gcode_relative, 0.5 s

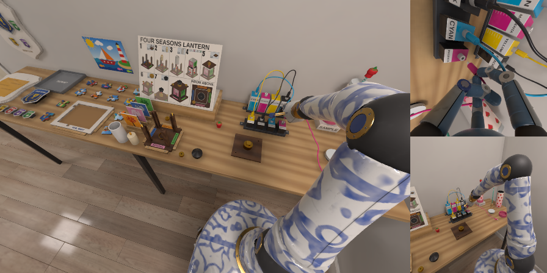R 623 -65 125, 69 -7 -72, 70 -17 70, 14, tips 0 29 102, 8 0 143, -8 1 143. Base. Camera 12 171 629, 59 16 -79, 27 -96 0

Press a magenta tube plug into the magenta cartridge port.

G91 G1 X-0.5 Y-0.1 Z-9.2 A-0.8 B0.4 C0.0 S0.0
